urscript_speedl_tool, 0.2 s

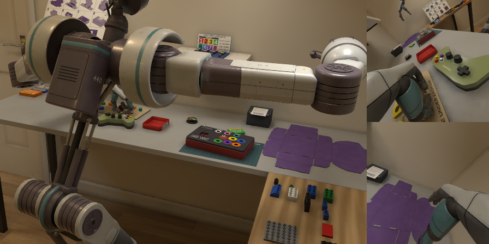R 629 447 1473, -1 100 0, 61 0 79, 119, tips 21 -14 152, 30 130 154, 6 130 155. L -292 721 1936, 1 100 0, -94 1 35, 9, tips 24 -37 133, 26 -79 136, 9 -54 93. Base. Camera 729, 2 36 93, 100 -5 0

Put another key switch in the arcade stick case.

speedl(in_tool([0.000, 0.000, 0.000, 0.00, 0.00, 0.00]), a=5) # right
rq_move(0) # right
set_thumb([0.000, 0.000, 0.000]) # right
set_index([0.000, 0.000, 0.000]) # right
set_middle([0.000, 0.000, 0.000]) # right
speedl(in_tool([0.000, 0.000, 0.000, 0.00, 0.00, 0.00]), a=5) # left
rq_move(247) # left
set_thumb([0.002, -0.017, 0.000]) # left
set_index([0.000, 0.024, 0.000]) # left
set_middle([0.000, 0.000, 0.000]) # left
set_base([0.000, 0.000, 0.00])
